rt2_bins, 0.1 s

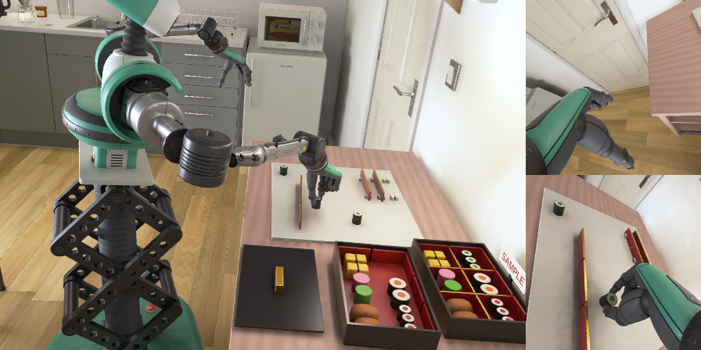R 492 -280 60, 0 0 -100, 83 56 0, 9, tips 15 30 125, 15 64 126, 7 44 70, -10 40 62, -21 40 56. L 423 339 211, 0 0 -100, -98 -18 0, 96, tips 15 12 123, 21 -106 124, 4 -106 125, -13 -107 122, -28 -104 102. Base. Camera -73 -1354 689, 32 85 -43, 95 -32 7

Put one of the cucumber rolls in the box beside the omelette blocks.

0 131 113 131 128 129 116 255 128 128 128 128 128 128 128 128 128 128 128 128 128 128 128 128 128 128 128 128 128 0 128 128 128 128 128 128 128 128 128 128 128 128 128 128 128 128 128 128
